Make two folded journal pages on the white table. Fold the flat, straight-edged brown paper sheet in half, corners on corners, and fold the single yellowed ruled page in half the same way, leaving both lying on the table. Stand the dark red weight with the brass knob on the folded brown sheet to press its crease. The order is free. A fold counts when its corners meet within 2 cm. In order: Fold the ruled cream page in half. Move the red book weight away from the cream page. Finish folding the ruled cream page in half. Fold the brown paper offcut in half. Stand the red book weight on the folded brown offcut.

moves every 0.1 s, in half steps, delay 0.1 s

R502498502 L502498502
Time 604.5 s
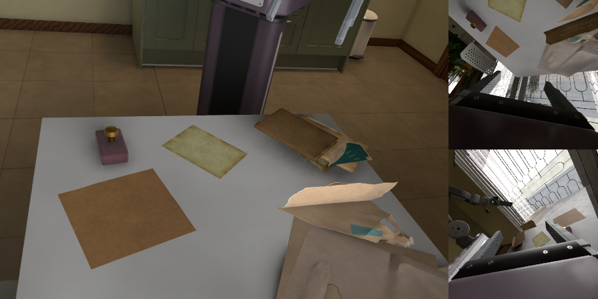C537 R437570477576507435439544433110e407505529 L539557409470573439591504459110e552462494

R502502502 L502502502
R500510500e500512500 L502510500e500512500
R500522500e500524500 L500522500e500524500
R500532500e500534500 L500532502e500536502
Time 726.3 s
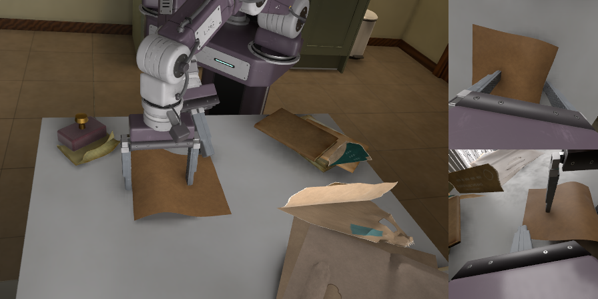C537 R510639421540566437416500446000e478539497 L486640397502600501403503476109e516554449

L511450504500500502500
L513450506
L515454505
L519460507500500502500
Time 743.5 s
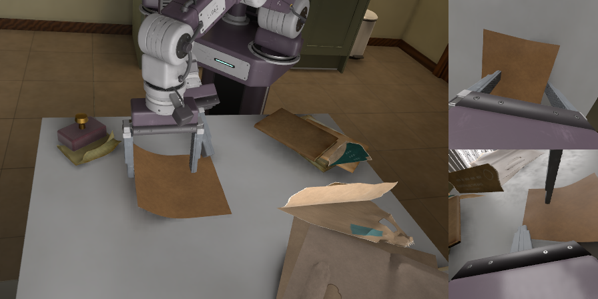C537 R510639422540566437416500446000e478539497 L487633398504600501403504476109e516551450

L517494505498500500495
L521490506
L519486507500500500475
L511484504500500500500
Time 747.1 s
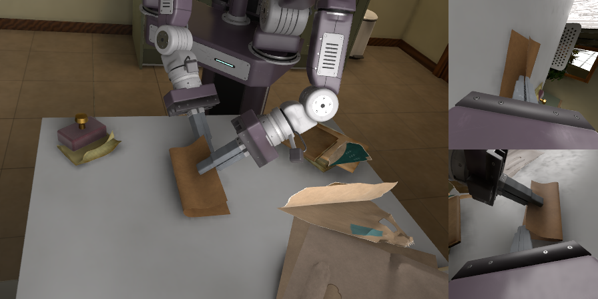C537 R510639422540566437416500446000e478539497 L505635403422559478443419484001e555539449

hold
hold
L498500500
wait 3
L502502502
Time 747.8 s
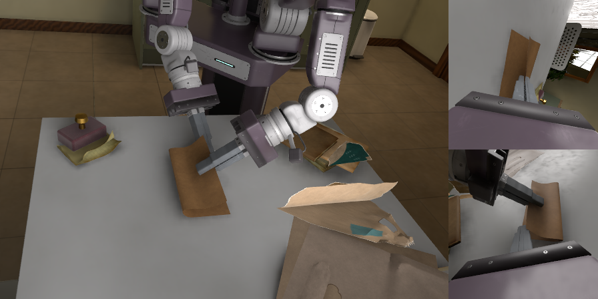C537 R510639422540566437416500446000e478539497 L505635403422559478443419484001e555539449

L505508503
L505514503498500502500
L505516503
L502514502
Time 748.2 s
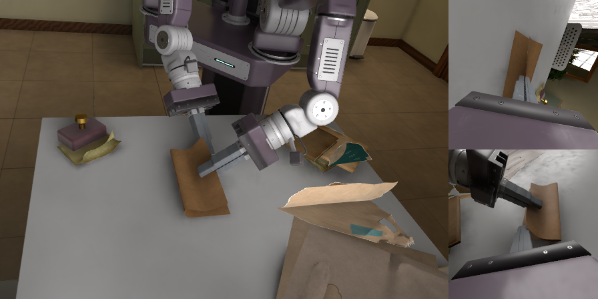C537 R510639422540566437416500446000e478539497 L506637403422558478444419484001e556541448

L500510502
hold
hold
hold
R499496506
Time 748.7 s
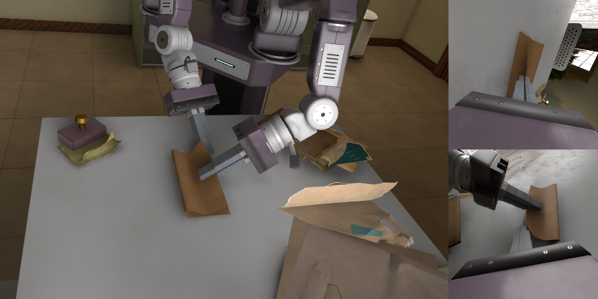C537 R510639422540566437416500446000e478539496 L506639403422558478444418485001e556543446

R498488513
R494484525
R492484536
R491486540
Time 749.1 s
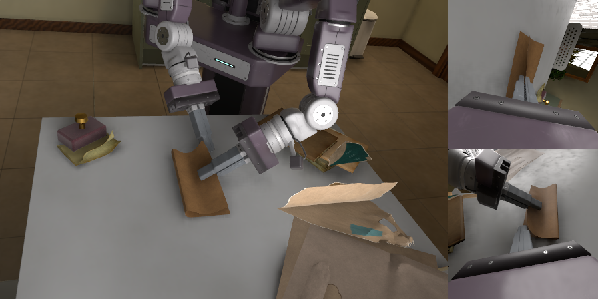C537 R510638424540567437416500446000e478537498 L506639403421558478444418485001e556543446

R488486539
R478474526500502500500
R463460510498506500514
R436450503496512499500
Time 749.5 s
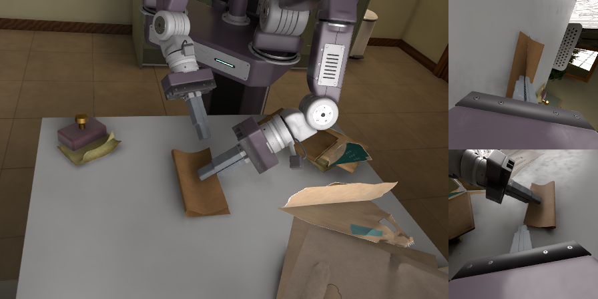C537 R507634431539567437415500447000e476531503 L506639403421558478444418485001e556543446

R411448503495518497529
R395452504495522497500
R391460505494520499514
R389468505494520499500
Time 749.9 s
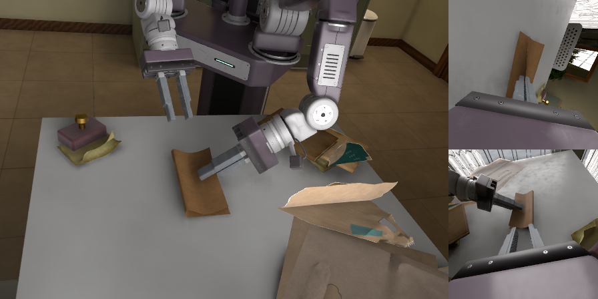C537 R490623432533564430410500457029e468524511 L506639403421558478444418485001e557543446

R387474505496520499515
R385482504496520499500
R383490504494520499507
R383502504494522499500
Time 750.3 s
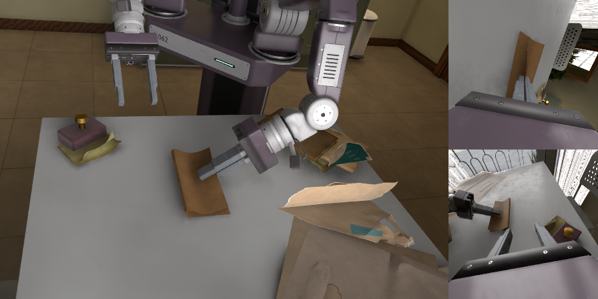C537 R466618433523561424405500470058e458522516 L506639403421558478444418485001e557543446

R389514505494524499500
R414522505496518499500
R440526504498510500500
R470518501
